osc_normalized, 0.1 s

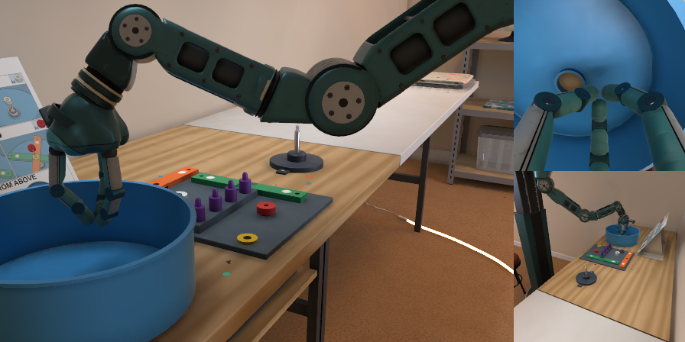R 571 326 92, 0 0 -100, -62 -79 0, 6, tips 0 -10 152, 10 6 152, -10 6 153. Base. Camera 50 788 370, 48 -82 -31, -86 -51 1

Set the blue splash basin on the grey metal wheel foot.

[0.000, 0.000, 0.000, 0.000, 0.000, 0.000, 0.99, 0.000, 0.009, 0.000, -0.007, -0.004, 0.000, 0.007, -0.004, 0.000, 0.000, 0.000, 0.000]
